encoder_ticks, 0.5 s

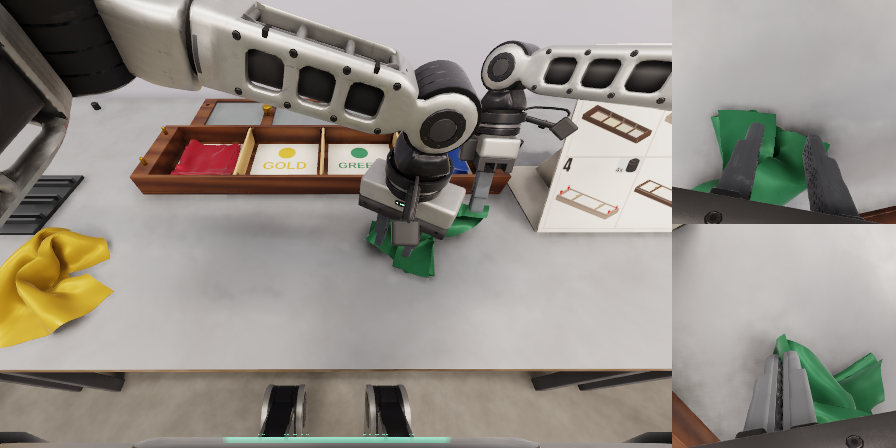R joints 97 41 -109 81 112 -96 -36, 431 -250 59, -42 0 -91, -86 30 40, 2. L joints 103 -2 -103 96 102 -75 64, 337 -88 78, 0 0 -100, 51 86 0, 33. Torso joints 322. Base. Head 0 52. Camera 115 0 407, 61 0 -79, 0 -100 0
3146,2517,803,2966,3326,953,1642,2,3216,2024,872,3135,3206,1190,2777,33,322,0,0,2048,2048,2641

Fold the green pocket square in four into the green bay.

3147,2518,803,2967,3326,954,1643,1,3192,1945,863,3036,3203,1194,2881,33,322,0,0,2048,2048,2641
